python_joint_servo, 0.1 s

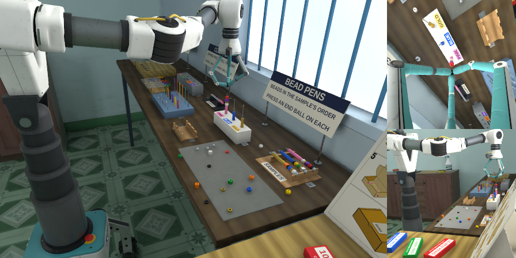R joints 81 -2 -72 59 71 -99 -71, 686 88 143, 1 0 -100, -62 78 0, 6, tips 0 -7 166, 9 5 167, -9 5 167. Torso joints 347. Base. Camera 332 -883 506, 19 87 -46, 98 -22 0
arm.servo_j([1.420, -0.033, -1.265, 1.035, 1.233, -1.730, -1.234])
arm.gripper.move(0.006)
arm.move_thumb(0.000, -0.007, 0.166)
arm.move_index(0.009, 0.005, 0.167)
arm.move_middle(-0.009, 0.005, 0.167)
torso.move(0.347)
base.move(0.000, 0.000, 0.000)

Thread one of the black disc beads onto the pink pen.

arm.servo_j([1.415, -0.033, -1.268, 1.032, 1.230, -1.724, -1.237])
arm.gripper.move(0.003)
arm.move_thumb(0.000, 0.005, 0.158)
arm.move_index(-0.008, -0.005, 0.156)
arm.move_middle(0.008, -0.005, 0.156)
